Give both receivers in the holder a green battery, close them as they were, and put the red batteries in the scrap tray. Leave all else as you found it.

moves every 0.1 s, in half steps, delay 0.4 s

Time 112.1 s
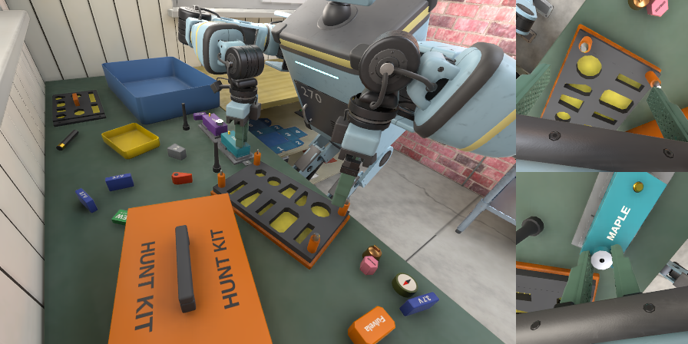C538 R494590400500600500512500599022e453528465 L544569337500600500456500410110e613536310

R500500500502398501500e502504496
R500500500502398501500
R500500500500398500500
R500500500501398498500
R500500500501396498500e501502498
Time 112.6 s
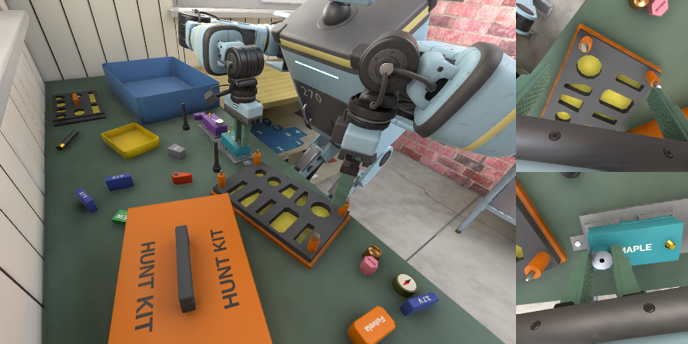C538 R494590400500600500425500566022e453530465 L544569337500600500456500410110e613535310

R500500500500396500500
R500498500500420500500
R500494500500462500500
R500492500
R500492500
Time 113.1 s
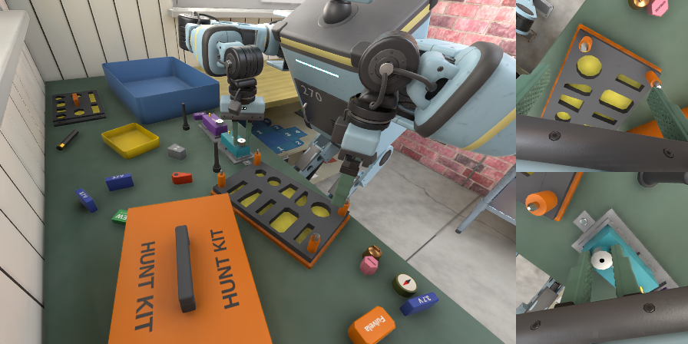C538 R494590400501600501403501474022e452532465 L544569337500600500456500410110e613535310

R500492500
hold
hold
hold
R500502500
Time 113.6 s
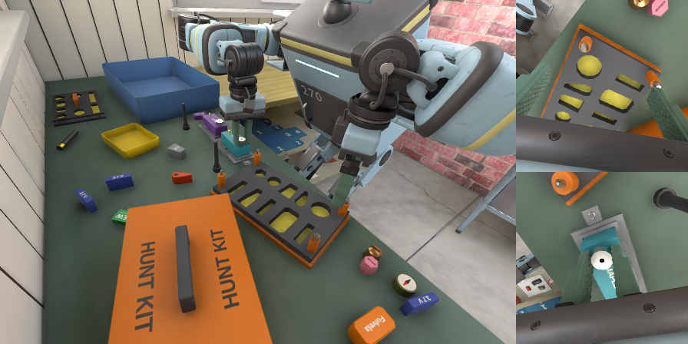C538 R494588400501600500409501458022e452532465 L544569337500600500456500410110e613535310

R500506500
R500508500
R500506500
hold
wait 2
R500500500500500500511
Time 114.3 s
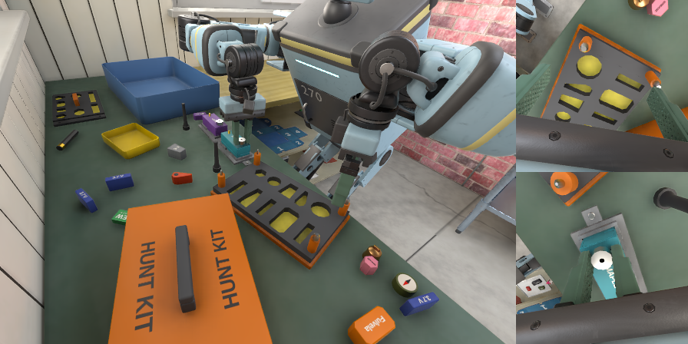C538 R494589400501600500409501459022e452533465 L544569337500600500456500410110e613535310

hold
hold
hold
R500500500500524500500
R500500500500566500500
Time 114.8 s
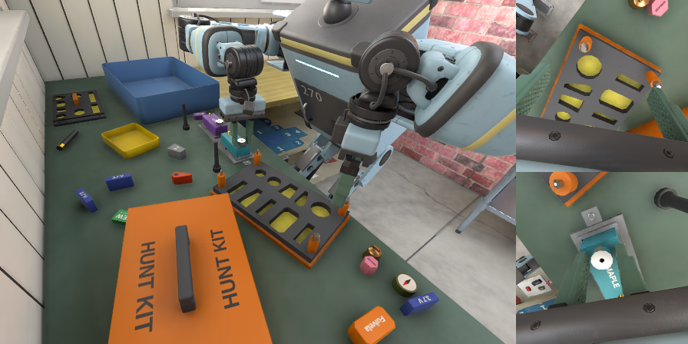C538 R494589400501600500409501458033e452533465 L544569337500600500456500410110e613535310

R500500500500596500500e500494500
R500500500500604500500
R500500500500604500500
R500500500500604500500e503488497
R500502500500606500500
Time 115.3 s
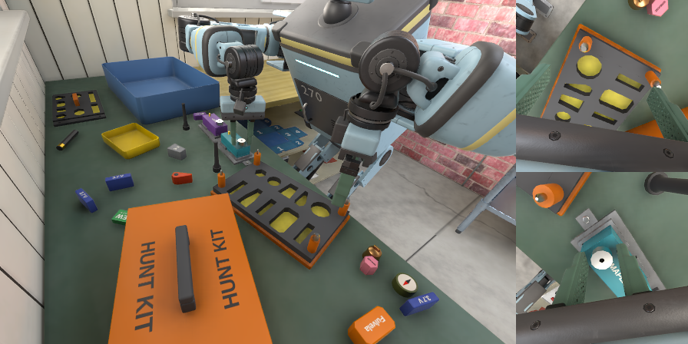C538 R494590400501600500400501500033e452532465 L544569337500600500456500410110e613536310

R500500500499606502500
R500502500502604501500
R500500500500604500500e500492500
R500500500500604500500
R500498500500604500500
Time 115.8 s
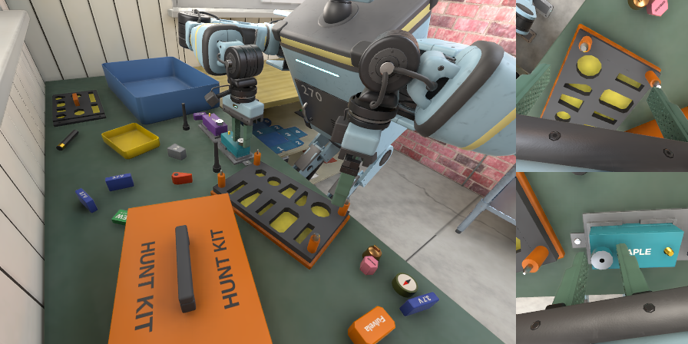C538 R494590400500600500447500585033e452531465 L544569337500600500456500410110e613535310

R500498500500606500500e503488499
R500500500500606500500
R500500500500604500500
R500502500500604500500e503488497
R500500500500604500500
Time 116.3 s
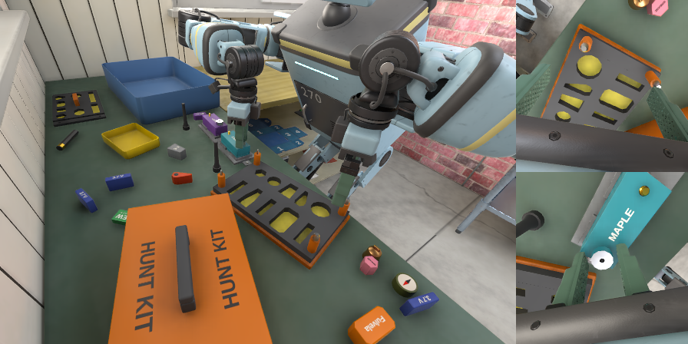C538 R494589400500600500542500591033e453529465 L544569337500600500456500410110e613536310

R500500500499604502500
R499502502500606500500e501492498
R500500500500606500500
R500498500500604500500
R500498500500604500500e503490499
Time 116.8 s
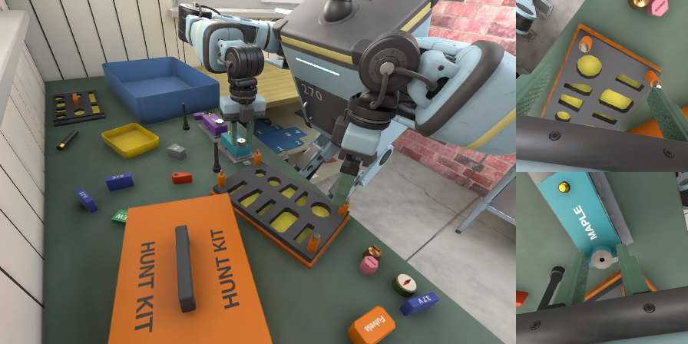C538 R494590400500600501599500514033e453526465 L544569337500600500456500410110e614535310

R500500500500582500500
R500500500500538500500
hold
R500500500500500500500
hold
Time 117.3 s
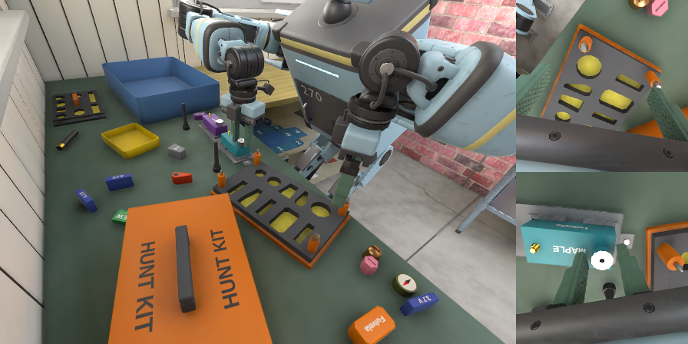C538 R494590400500600501570501429033e454524465 L544569337500600500456500410110e613535310

hold
R500500500500500500485
hold
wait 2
R500500500500476500500
R500500500500434500496e500500500
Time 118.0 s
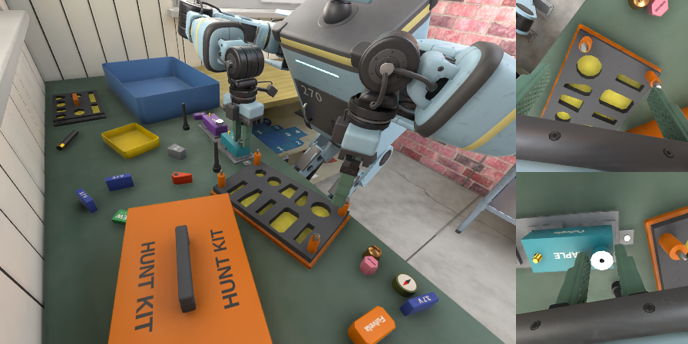C538 R494590400500600501567501426021e454524465 L544569337500600500456500410110e613535310

R500500500500404500500
R500500500500396500500
R500500500500396500500
R500500500500396500500e497504501
R500500500500396500500
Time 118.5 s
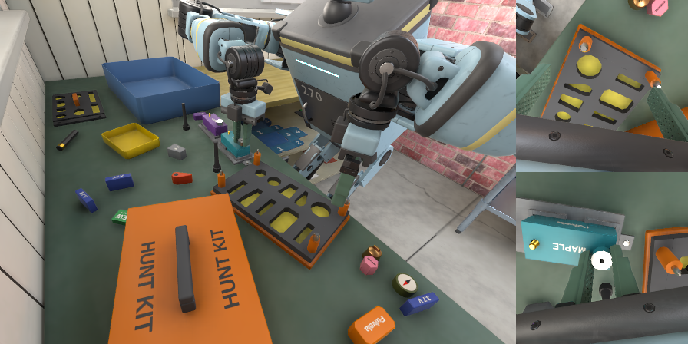C538 R494589400500600501592500461021e454525465 L544569337500600500456500410110e613535310

R500500500500394500500
R500500500500394500500e501506498
R500500500502396501500
R500500500500396500500
R500502500501394498500
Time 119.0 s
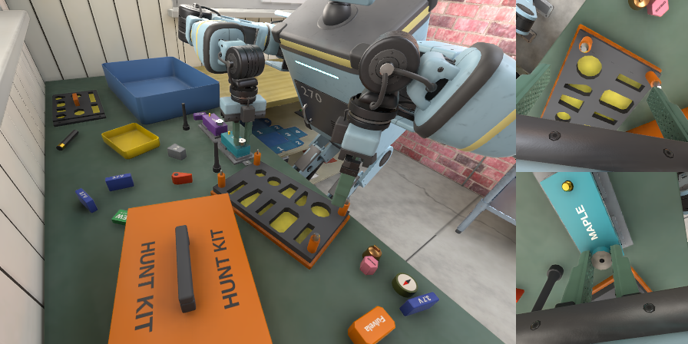C538 R494589400500600500583500556021e453528465 L544569337500600500456500410110e613536310

R500500500500394500500e501502498
R500500500502396501500
R500500500502396501500
R500500500500396500500
R500500500500396500500e501502498
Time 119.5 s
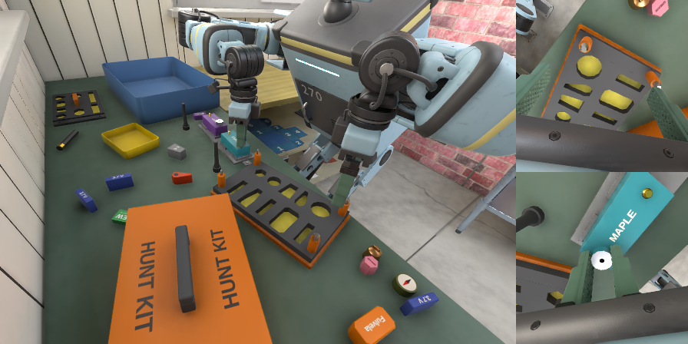C538 R494589400500600500497500600021e453530465 L544569337500600500456500410110e614535310

R500500500500394500500
R500500500502394501500
R500500500502396501500e501502498
R500500500500396500500
R500500500501394498500
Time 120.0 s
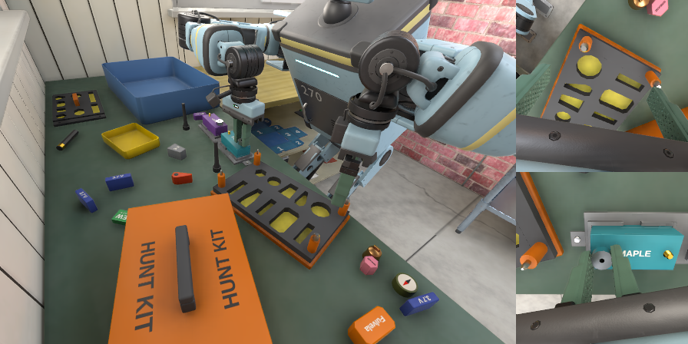C538 R494589400500600500414500552021e452531465 L544569337500600500456500410110e613535310

R500500500501418498500
R500496500500462500500
R499494502
R500490500
R500492500
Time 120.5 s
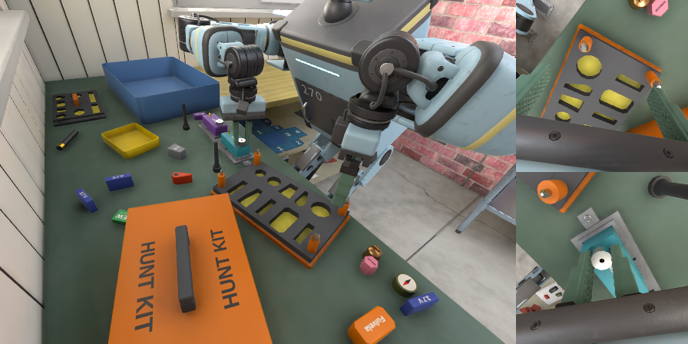C538 R494589400501600501407501462021e452533465 L544569337500600500456500410110e614535310

hold
R500498500
hold
hold
hold
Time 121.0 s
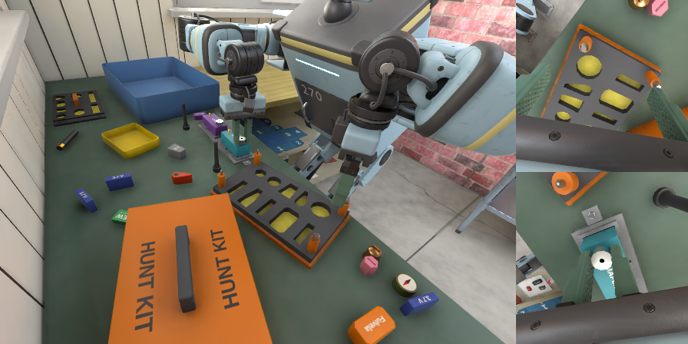C538 R494588400501600500409501459021e452533465 L544569337500600500456500410110e614535310

R500502500
R500506500
R500508500
R500506500
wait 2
R500502500500500500512
Re500490500
hold
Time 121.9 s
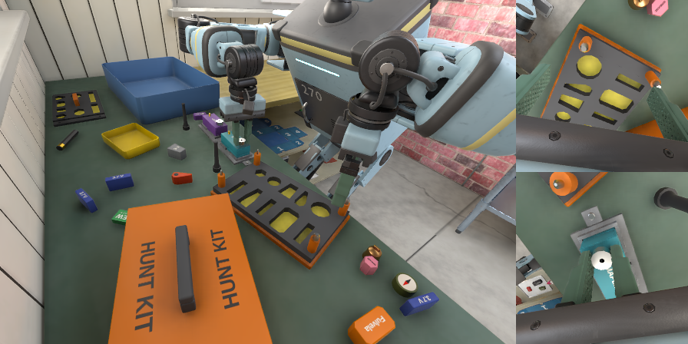C538 R494589400501600500409501459021e452534465 L544569337500600500456500410110e614535310

hold
R500498500500506500500
R500498500500544500500
R500500500500584500500
R500500500500602500500
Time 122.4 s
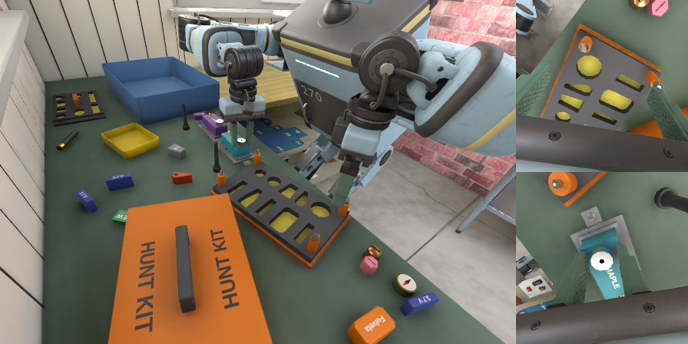C538 R494590400501600500409501459033e452532465 L544569337500600500456500410110e613535310

R500500500500604500500e500494500
R500500500500604500500
R500500500499604502500
R500500500501604503500e503486497
R500500500500606500500
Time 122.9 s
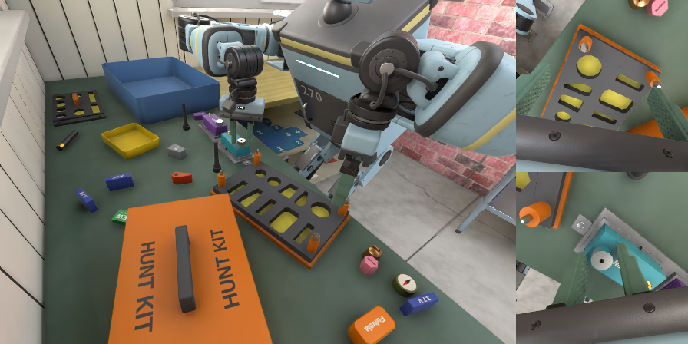C538 R494590400501600500405501530033e452532465 L544569337500600500456500410110e613536310

R500500500500606500500
R499504502500604500500e501496498
R500500500500604500500
R500498500500604500500
R500498500500606500500e503486499
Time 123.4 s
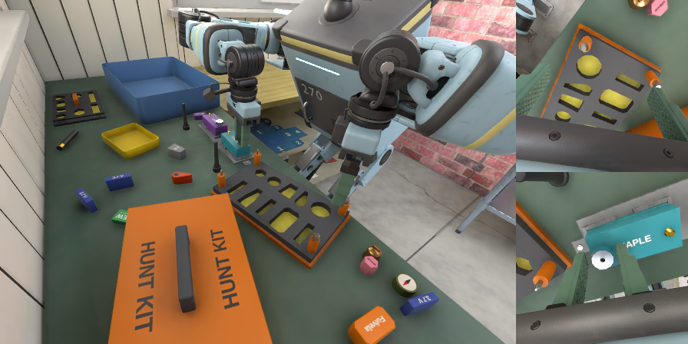C538 R494590400500600500474500597033e453530465 L544569337500600500456500410110e614535310

R500500500500606500500
R500500500500604500500
R500502500500604500500e500494500
R500500500499604502500
R500498500499604502500
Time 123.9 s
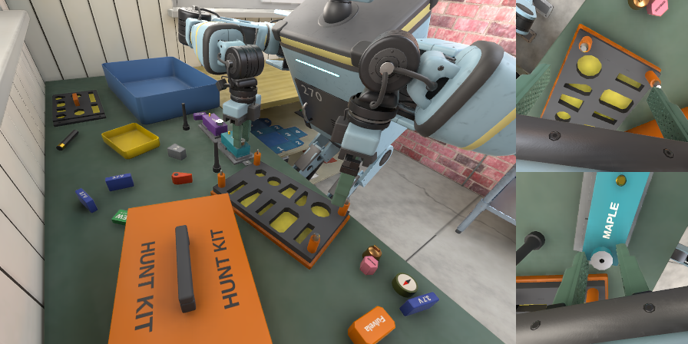C538 R494589400500600501567500574033e453528465 L544569337500600500456500410110e614535310

R500498500500606500500e502488501
R500502500500606500500
R500500500500604500500
R500500500498596499500e501490503
R500500500498560499500
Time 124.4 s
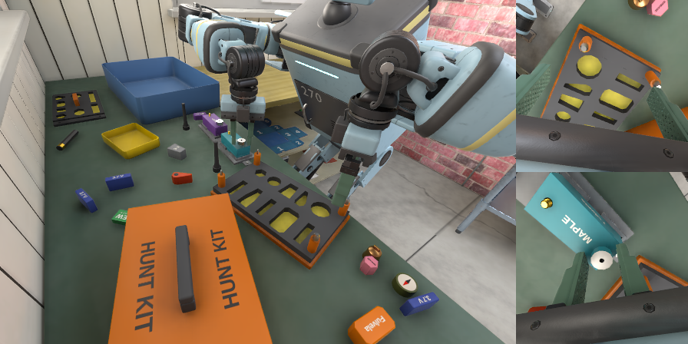C538 R494589400500600501599500484033e453526465 L544569337500600500456500410110e613535310

R500500500500522500500
hold
hold
R500500500500498500485
hold
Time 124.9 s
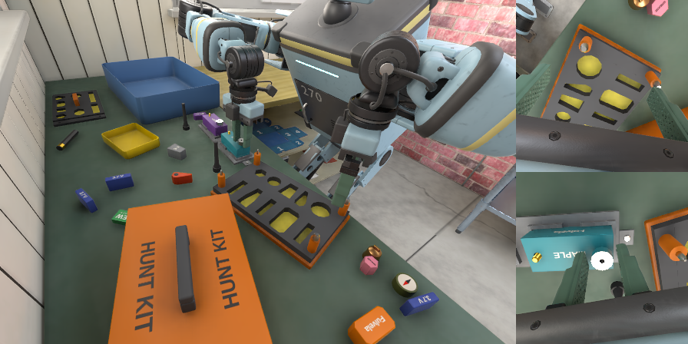C538 R494590400500600501567500426033e454524465 L544569337500600500456500410110e613535310

hold
hold
R500500500500494500500
R500500500500456500494
R500500500500416500500e497508501
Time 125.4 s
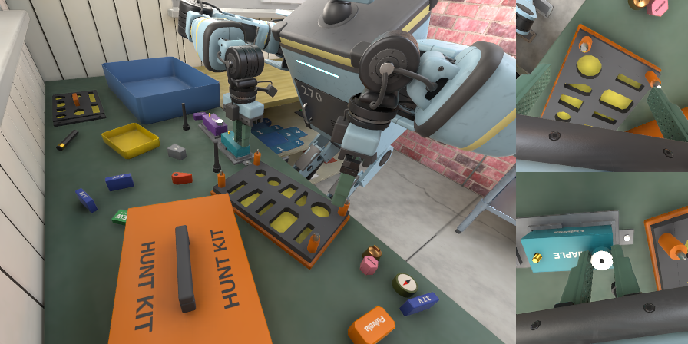C538 R494589400500600501567500426022e454524465 L544569337500600500456500410110e613535310

R500500500500398500500
R500500500500396500500e498506499
R500500500500396500500
R500500500500396500500
R500500500500396500500e501504498
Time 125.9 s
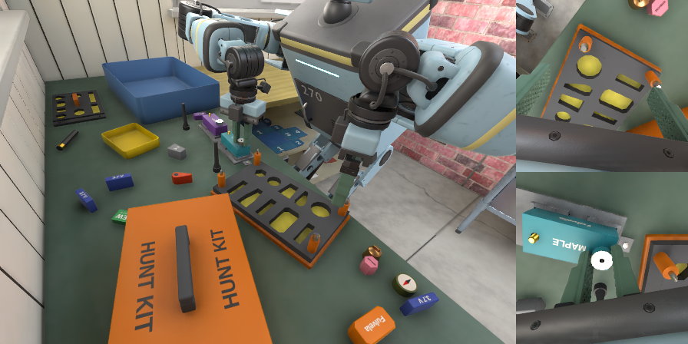C538 R494589400500600500596500470022e453526465 L544569337500600500456500410110e614535310

R500500500502394501500
R500500500500394500500
R500502500500396500500
R500500500500396500500e501502498
R500500500500394500500
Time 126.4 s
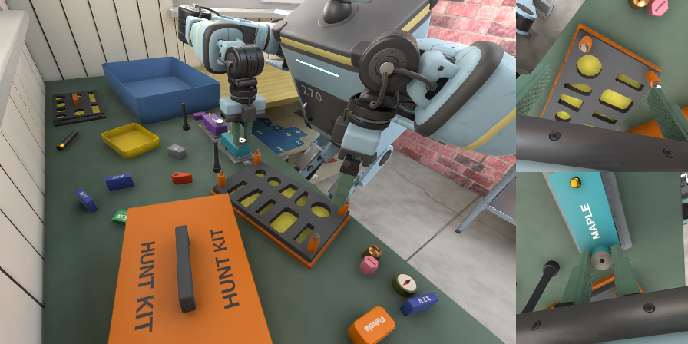C538 R494589400500600501577500564022e453527465 L544569337500600500456500410110e614535310

R500500500500394500500
R500500500500396500500
R500500500500396500500e501502498
R500500500500396500500
R500500500500396500500
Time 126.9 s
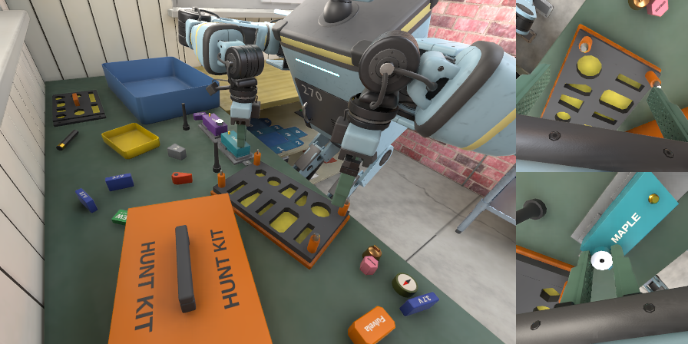C538 R494589400500600500487500599022e453530465 L544569337500600500456500410110e614535310

R500500500500394500500
R500500500500394500500e501500498
R500500500500396500500
R500500500500396500500
R500498500500402500500
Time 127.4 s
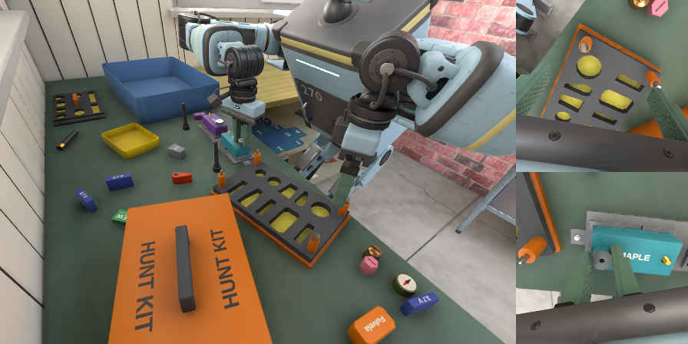C538 R494589400500600500410500543022e452532465 L544569337500600500456500410110e614535310

R500496500500440500500
R500496500502480501500
R500494500
R500492500500500500500
hold
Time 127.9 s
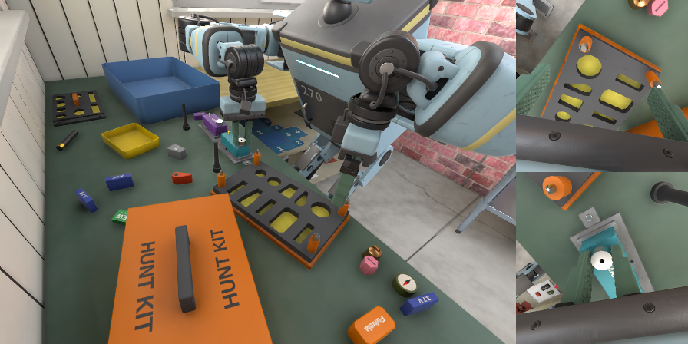C538 R494589400500600500408500460022e452533465 L544569337500600500456500410110e613535310

hold
hold
R503490503500504500490
R510480507500514500500e502480501
R520486513500536500500e502480501
R528498521500560500500e498492504
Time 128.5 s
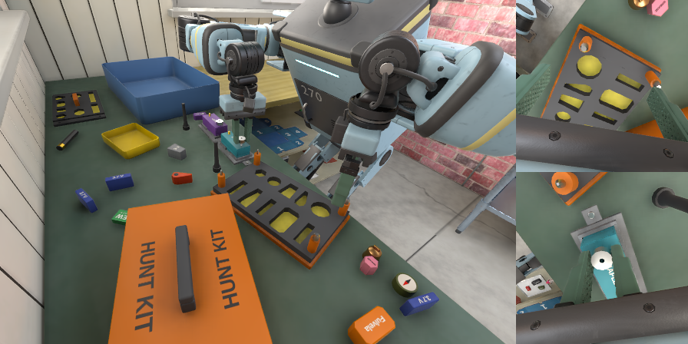C538 R494588400500600501409500459022e452533465 L544569337500600500456500410110e613535310

R531506525501576498500e498496504
R531510525500584500500
R530514522500586500500
R529522519500586500500
R525524518500586500500e502502495
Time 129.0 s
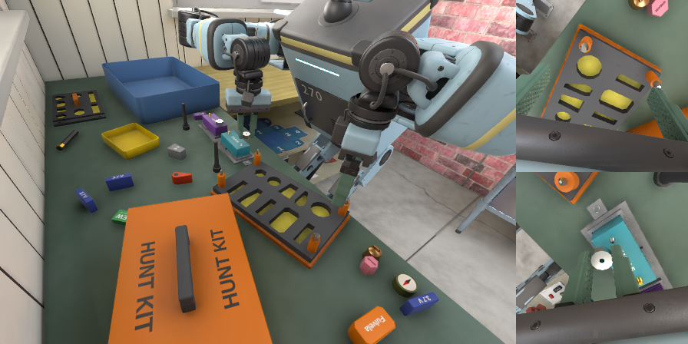C538 R499586404500600501400500492022e452530465 L544570337500600500456500410110e613536310

R521530516500584500500e502502495
R515536511500578500500
R509538509500568500500
R505536504500542500500
R502534501500518500500
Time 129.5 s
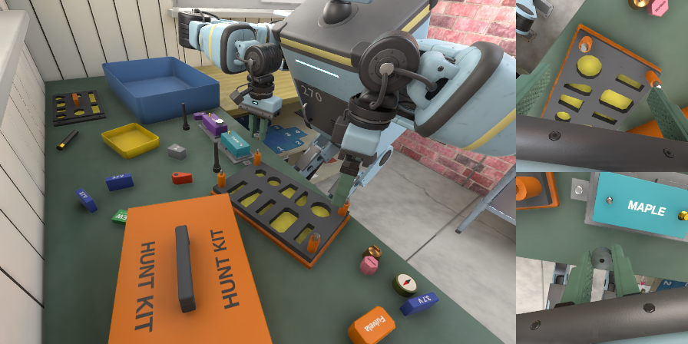C538 R506591410500600500426500567022e453530464 L544569337500600500456500410110e613535310

R500524500
R500512500
R500504500
R500504500
hold
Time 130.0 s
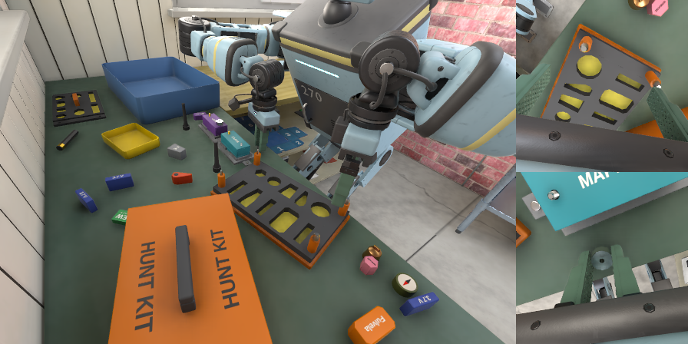C538 R508601411500600501460500592022e453536464 L544569337500600500456500410110e613535310

hold
R500504500500500500536
hold
hold
hold
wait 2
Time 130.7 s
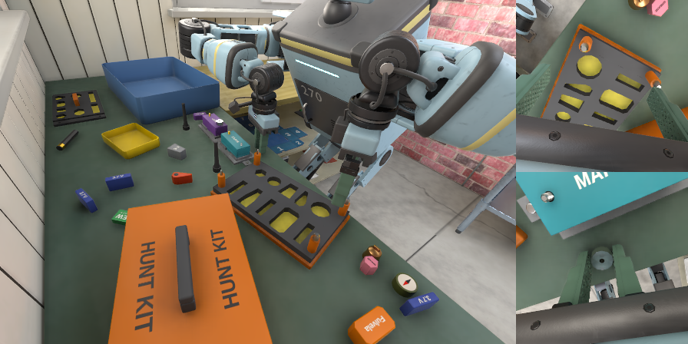C538 R508602411500600500460500592039e453536464 L544569337500600500456500410110e613535310

R500492500
R500478500
R500464500500510500500
R496454500500528500500
R489452500500550500500e497468512
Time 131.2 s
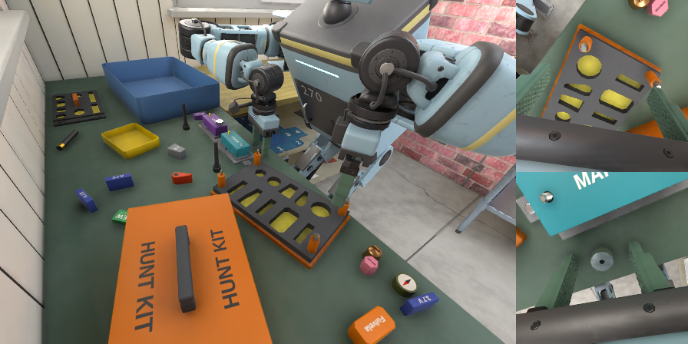C538 R508601411500600500460500592058e453536464 L544569337500600500456500410110e613535310

R482456496500570500500e500468511
R474464495500580500500e497472516
R465472495500584500500e495478520
R459484495500584500500e494486524
R455494493500584500500e495490520
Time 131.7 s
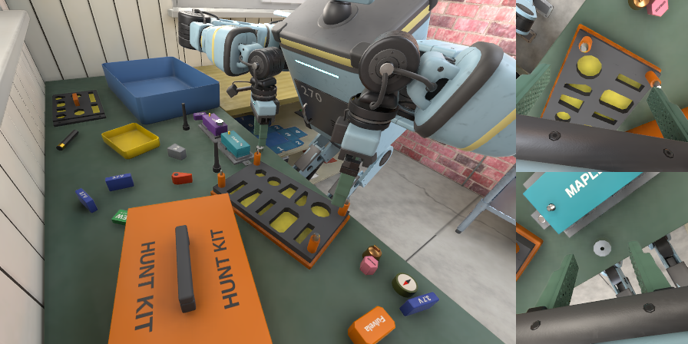C538 R506590411500600500495500600058e452529466 L544569337500600500456500410110e613535310

R455500493500580500500
R458504492500568500500
R464508493500550500500
R475512497500528500500
R486510498500512500500
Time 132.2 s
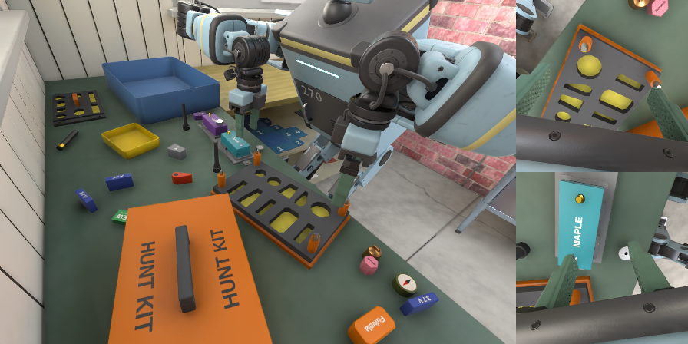C538 R495586409500600500568500574058e451525472 L544569337500600500456500410110e613535310

hold
hold
hold
hold
R500512500
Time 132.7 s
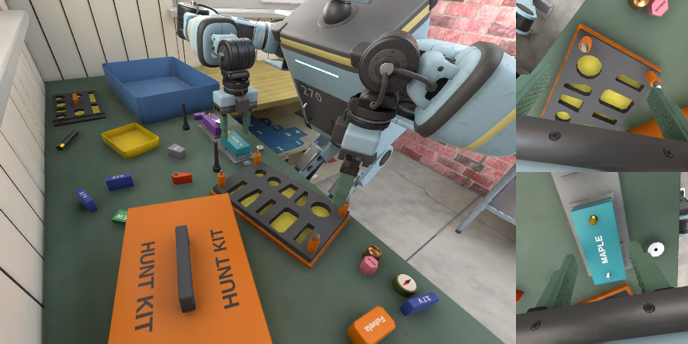C538 R489588408500600501584499554058e450526474 L544569337500600500456500410110e613535310

R500522500
R500526500
R500524500
R500518500
R500510500
hold
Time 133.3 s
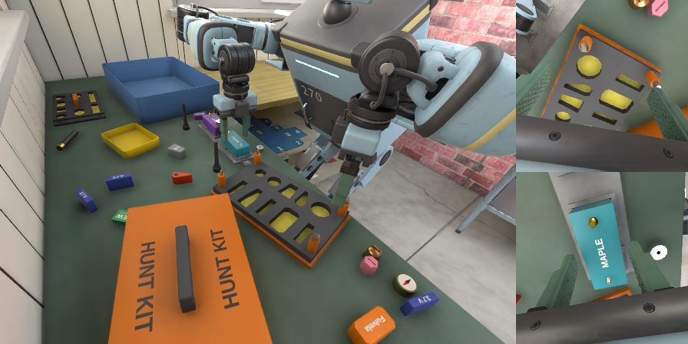C538 R489592408500600501584499554058e450529474 L544569337500600500456500410110e613535310

hold
hold
R500500500500500500460
R500500500500500500460
R500500500500500500460
R500500500500500500490
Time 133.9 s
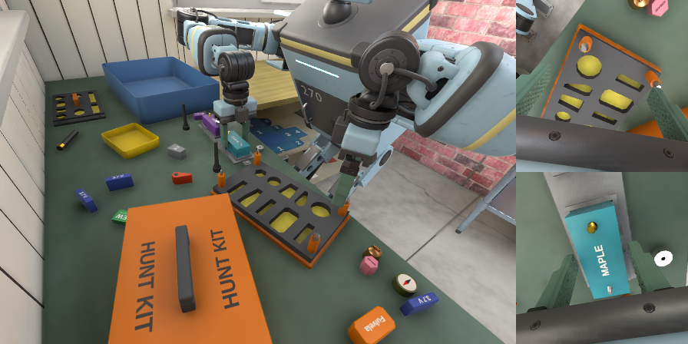C538 R489594408500600501584500554058e450530473 L544569337500600500456500410110e613535310

R500492500500500500490e503486499
R500476500500500500490
R500458500
R497446501
R477448503
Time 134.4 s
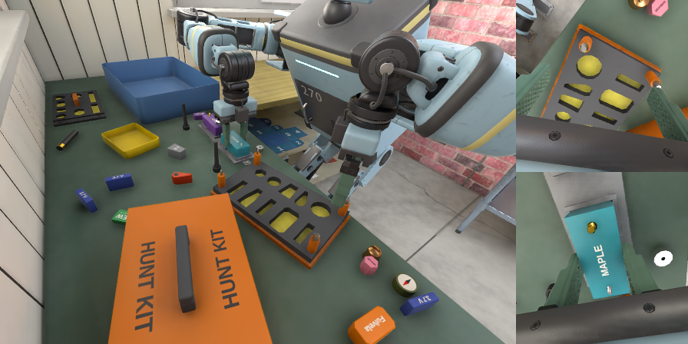C538 R489594408500600501584499554044e450529473 L544569337500600500456500410110e614535310

R446470504
R417494504500498500500
R403516507
R406538508
R422560507e492532523
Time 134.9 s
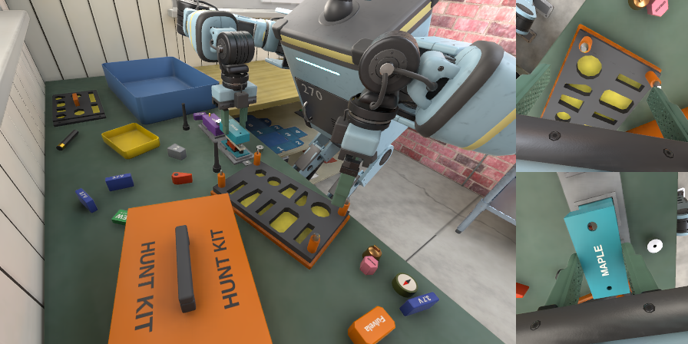C538 R485582408500600500584500554044e449524477 L544569337500600500456500410110e614534310

R448564503e495528511
R478554501e497526501
R494536499e500514496
R500524500e500512496
R501510498e500504500
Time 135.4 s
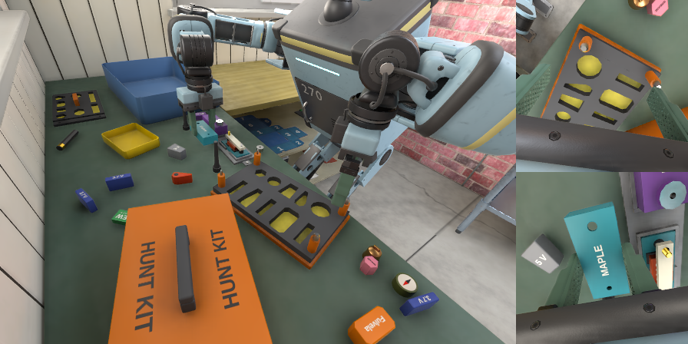C538 R462592410501600501584499555044e447531485 L544569337500600500456500410110e614535310

Re500502500
hold
hold
hold
R500502500500500500511
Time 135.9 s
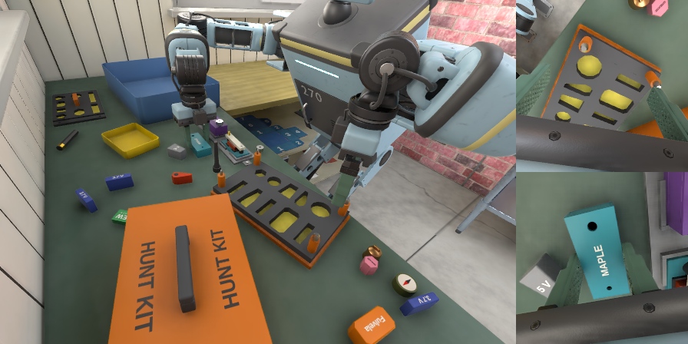C538 R460599410500600500584500555044e447533485 L544569337500600500456500410110e613535310

hold
hold
hold
R500492500
R500476500
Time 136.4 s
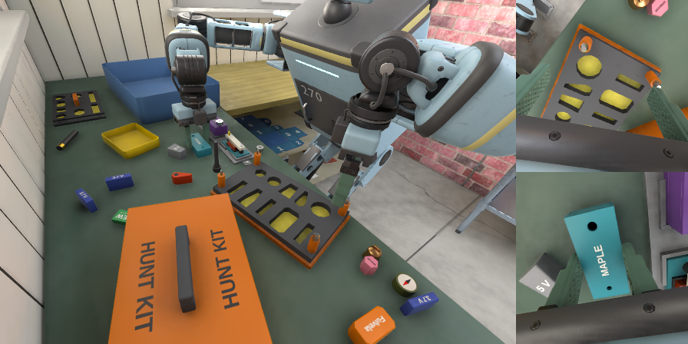C538 R460599410500600501584500555055e447534485 L544569337500600500456500410110e613535310

R513460499
R534448498
R561452497
R584466494e507474475
R595482494501500498500e509478465
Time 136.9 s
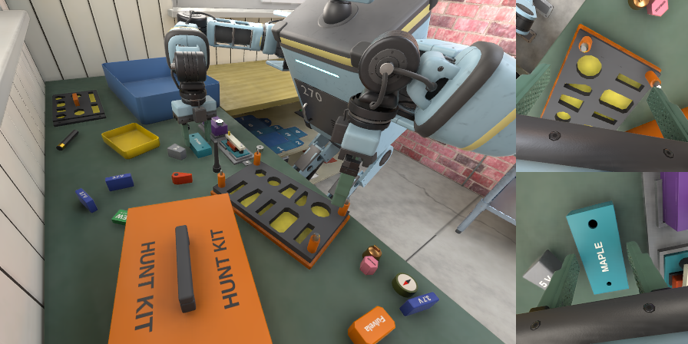C538 R461594410500600500584500555055e447532485 L544569337500600500456500410110e613535310

R591492493
R570504494
R540514498
R518516499
hold
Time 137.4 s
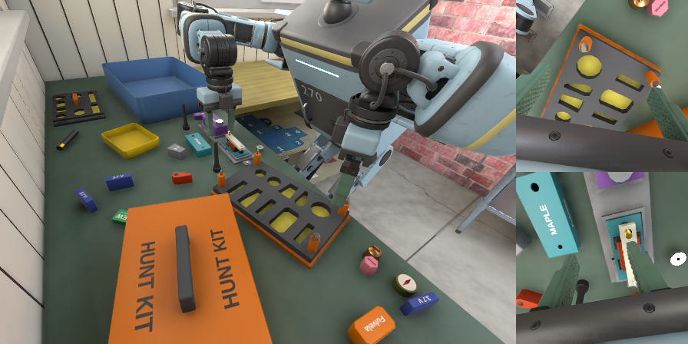C538 R483586408500600501584499555055e449526477 L544569337500600500456500410110e613535310

hold
hold
R500512500500500500477
R500524500
R499524502
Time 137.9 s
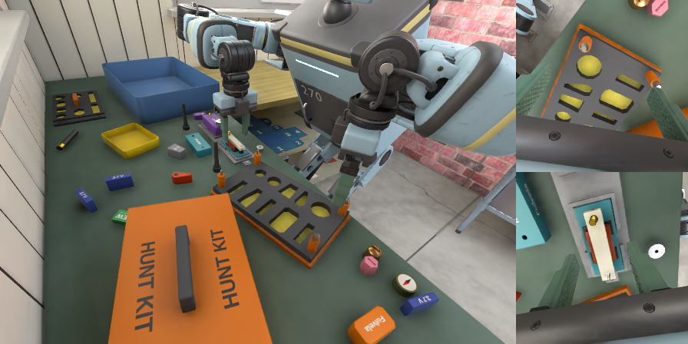C538 R489589408501600501584499555055e450527474 L544569337500600500456500410110e613535310

R499516502
hold
hold
hold
R500500500500502500468
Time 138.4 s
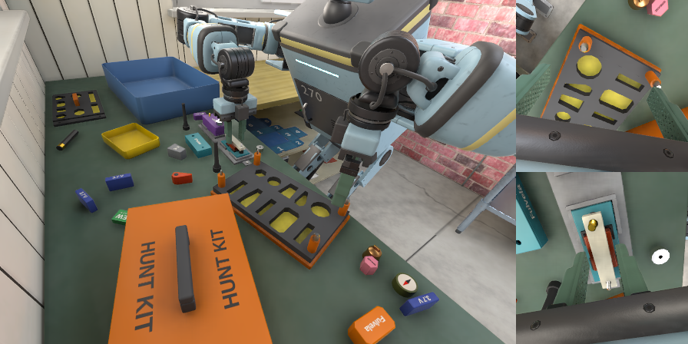C538 R489593408501600501584499555032e450530474 L544569337500600500456500410110e613535310

hold
hold
hold
hold
hold
R500492500
